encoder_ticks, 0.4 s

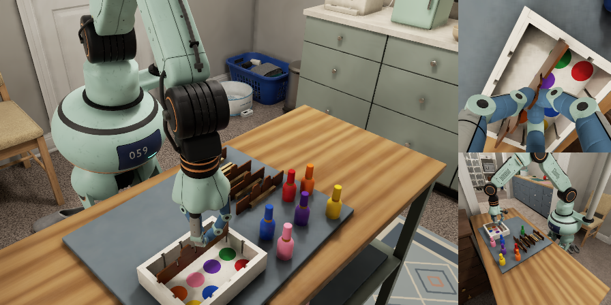R joints 18 35 88 5 50 -23, 514 -168 89, 0 3 -100, 100 3 0, 0, tips 0 -8 146, 5 5 145, -5 4 145. Torso joints 278. Base. Camera 880 -487 586, -58 60 -55, 71 70 1
2256,2444,3053,2104,2619,1786,0,0,-8,146,5,5,145,-5,4,145,278,0,0,2048

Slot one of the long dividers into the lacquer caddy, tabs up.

2248,2448,3068,2086,2592,1805,43,0,22,123,-30,-17,109,28,-17,110,278,0,0,2048
